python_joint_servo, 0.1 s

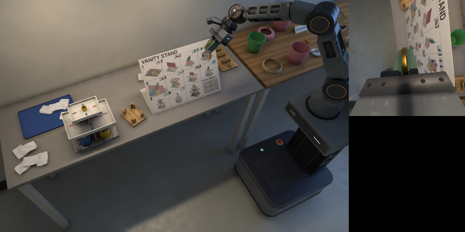R joints 56 29 85 -134 -51 -82, 468 -416 336, 67 2 -74, 2 -100 0, 7. Torso joints 535. Base. Camera 1066 452 1219, -26 -53 -81, -91 42 1
arm.servo_j([0.978, 0.503, 1.475, -2.334, -0.896, -1.435])
arm.gripper.move(0.007)
torso.move(0.535)
base.move(0.000, 0.000, 0.000)

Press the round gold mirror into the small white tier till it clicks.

arm.servo_j([0.977, 0.504, 1.474, -2.335, -0.896, -1.434])
arm.gripper.move(0.000)
base.move(0.045, 0.000, 0.000)
